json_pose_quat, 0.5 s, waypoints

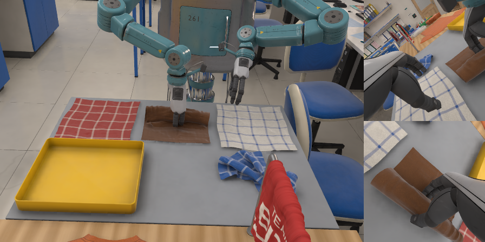R 459 -44 34, -47 -4 -88, 88 6 -47, 46, tips 15 15 125, 21 75 125, 4 75 125. L 411 134 106, 24 -12 -96, -97 -9 -23, 73, tips 15 -3 124, 21 -90 125, 4 -90 126. Base. Camera 1446 62 685, -82 -8 -56, -13 99 5
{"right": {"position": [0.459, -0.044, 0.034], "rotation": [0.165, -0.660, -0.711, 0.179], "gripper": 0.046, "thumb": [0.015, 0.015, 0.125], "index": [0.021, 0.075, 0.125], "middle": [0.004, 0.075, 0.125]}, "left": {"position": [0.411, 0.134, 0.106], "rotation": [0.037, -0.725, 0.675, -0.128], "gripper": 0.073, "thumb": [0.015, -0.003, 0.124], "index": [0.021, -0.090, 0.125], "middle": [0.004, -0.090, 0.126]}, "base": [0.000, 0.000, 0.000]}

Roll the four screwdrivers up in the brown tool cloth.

{"right": {"position": [0.455, -0.044, 0.038], "rotation": [0.231, -0.640, -0.690, 0.248], "gripper": 0.031, "thumb": [0.016, 0.029, 0.123], "index": [0.021, 0.066, 0.124], "middle": [0.004, 0.070, 0.124]}, "left": {"position": [0.402, 0.093, 0.108], "rotation": [0.051, -0.704, 0.681, -0.193], "thumb": [0.015, -0.003, 0.125], "index": [0.021, -0.091, 0.125], "middle": [0.004, -0.091, 0.126]}}
